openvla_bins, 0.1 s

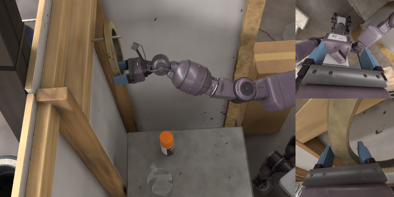R -119 -96 1438, -98 20 7, -9 -69 72, 67. L 618 6 1129, 10 48 87, -59 -68 44, 94. Camera 1884, -10 -48 -87

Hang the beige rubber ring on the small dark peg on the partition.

131 128 128 128 128 128 181 128 128 128 128 128 128 255
